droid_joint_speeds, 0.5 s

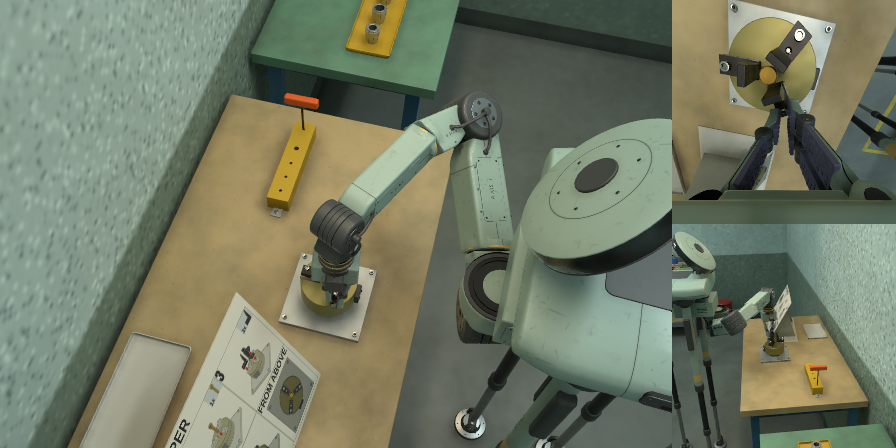R joints 74 110 -64 136 -57 92 146, 514 12 117, 0 0 -100, -98 -21 0, 8. Torso joints 620. Base. Camera 349 616 1351, 14 -52 -84, -96 -29 1

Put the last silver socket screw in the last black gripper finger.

[0.00, 0.00, 0.00, 0.00, 0.00, 0.00, 0.00, 0.80, 0.000, 0.000, 0.000, 0.000]
